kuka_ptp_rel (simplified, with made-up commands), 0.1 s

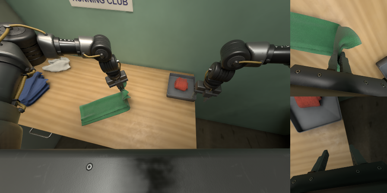R joints 99 47 -113 120 -73 -3 -3, 441 -312 1013, 0 0 -100, -26 -97 0, 60. L joints 93 23 -107 100 -68 -2 10, 525 148 995, 5 -9 -99, 40 -91 10, 8. Torso joints 849. Base. Head 0 57. Camera 120 0 1532, 54 0 -84, 0 -100 0

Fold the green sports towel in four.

R: PTP_REL {A1 0.01, A2 -0.03, A3 0.00, A4 0.03, A5 -0.01, A6 -0.01, A7 0.06}
L: PTP_REL {A1 0.06, A2 2.52, A3 0.31, A4 2.37, A5 0.54, A6 -0.62, A7 -0.32}
L: GRIP(4.4)
